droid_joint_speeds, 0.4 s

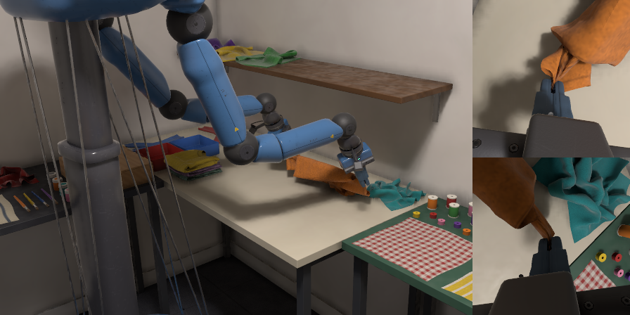R joints 26 13 87 7 -75 -79, 567 -422 94, 42 -8 -91, 71 -59 38, 3. L joints -30 29 61 -8 -67 -42, 631 -66 92, 41 -8 -91, -88 -30 -37, 3. Torso joints 722. Base. Camera -813 -1255 766, 66 67 -34, 70 -72 -5

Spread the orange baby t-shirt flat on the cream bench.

[0.01, -0.06, 0.06, -0.07, -0.22, 0.02, 1.00, -0.02, -0.07, 0.09, 0.08, -0.24, -0.02, 1.00, 0.000, 0.000, 0.000, 0.000]
